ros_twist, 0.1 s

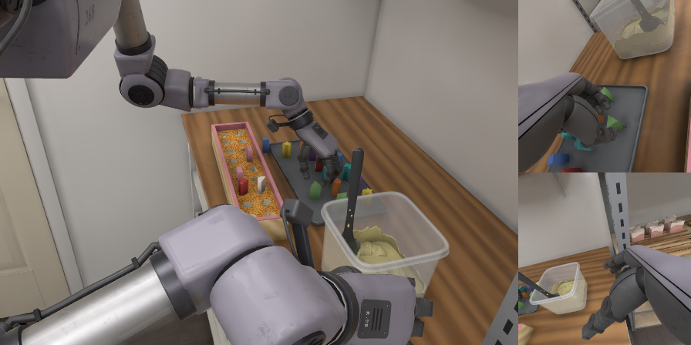R 393 -232 297, 4 73 -68, 99 -12 -7, 96, tips 15 -12 123, 26 105 124, 5 106 125, -16 106 122, -40 102 103. L 439 318 69, 0 0 -100, -86 51 0, 32, tips 15 -23 124, 23 -70 125, 5 -70 126, -11 -40 66, -27 -37 59. Base. Camera 255 -588 698, 4 83 -56, 100 -3 3

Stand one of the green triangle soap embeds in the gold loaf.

right_twist: {linear: {x: 0.000, y: 0.000, z: 0.000}, angular: {x: 0.00, y: 0.00, z: 0.00}}
right_gripper: {position: 0.096}
right_thumb: {thumb_x: 0.000, thumb_y: 0.000, thumb_z: 0.000}
right_index: {index_x: 0.000, index_y: 0.000, index_z: 0.000}
right_middle: {middle_x: 0.000, middle_y: 0.000, middle_z: 0.000}
right_ring: {ring_x: 0.000, ring_y: 0.000, ring_z: 0.000}
right_little: {little_x: 0.000, little_y: 0.000, little_z: 0.000}
left_twist: {linear: {x: 0.002, y: 0.002, z: -0.055}, angular: {x: 0.09, y: 0.01, z: 0.00}}
left_gripper: {position: 0.024}
left_thumb: {thumb_x: 0.000, thumb_y: 0.000, thumb_z: 0.000}
left_index: {index_x: 0.000, index_y: 0.000, index_z: 0.000}
left_middle: {middle_x: 0.000, middle_y: 0.000, middle_z: 0.000}
left_ring: {ring_x: 0.000, ring_y: 0.000, ring_z: 0.000}
left_little: {little_x: 0.000, little_y: 0.000, little_z: 0.000}
cmd_vel: {linear: {x: 0.000, y: 0.000}, angular: {z: 0.00}}
